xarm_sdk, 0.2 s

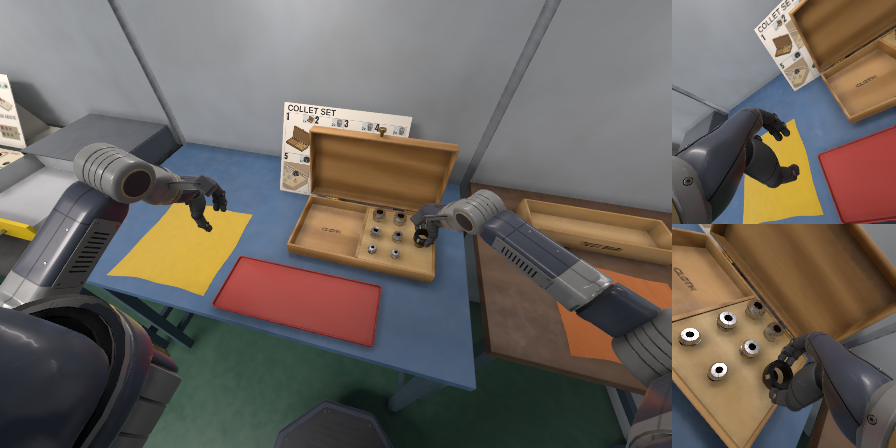R 608 -108 83, 0 0 -100, 94 33 0, 43, tips 15 17 124, 24 75 125, 6 75 125, -11 43 56, -22 42 51. L 430 389 214, 0 0 -100, -99 -15 0, 47, tips 15 -16 124, 24 -78 126, 7 -78 125, -10 -40 66, -21 -39 59. Base. Head 14 49. Camera 110 20 646, 64 16 -75, 24 -97 0
right.set_servo_cartesian([608.3, -108.0, 83.2, -180.0, 0.0, 109.4])
right.set_gripper_position(380)
right.move_thumb(14.9, 17.1, 124.4)
right.move_index(23.8, 75.0, 125.2)
right.move_middle(6.0, 75.0, 125.0)
right.move_ring(-10.5, 42.7, 56.0)
right.move_little(-22.0, 41.8, 51.2)
left.set_servo_cartesian([429.8, 389.4, 214.1, 179.8, 0.1, -81.3])
left.set_gripper_position(417)
left.move_thumb(15.2, -16.0, 124.2)
left.move_index(24.2, -77.7, 125.6)
left.move_middle(6.7, -78.4, 125.3)
left.move_ring(-9.9, -40.1, 65.8)
left.move_little(-21.0, -39.3, 59.4)
base.move(0.0, 0.0, 0.0)
head.move(14.1, 48.7)

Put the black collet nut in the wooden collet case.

right.set_servo_cartesian([608.5, -107.6, 81.6, -180.0, 0.0, 109.4])
right.set_gripper_position(251)
right.move_thumb(16.9, 39.3, 120.0)
right.move_index(22.6, 64.0, 123.3)
right.move_middle(5.9, 65.0, 122.1)
right.move_ring(-10.3, 42.6, 56.0)
right.move_little(-21.2, 40.9, 52.0)
left.set_servo_cartesian([429.7, 389.5, 214.1, 179.8, 0.1, -81.3])
left.set_gripper_position(419)
left.move_thumb(15.5, -15.4, 124.2)
left.move_middle(6.7, -78.8, 125.3)
left.move_ring(-10.0, -40.0, 65.4)
left.move_little(-21.4, -39.3, 58.7)
base.move(-0.1, 0.0, 0.0)
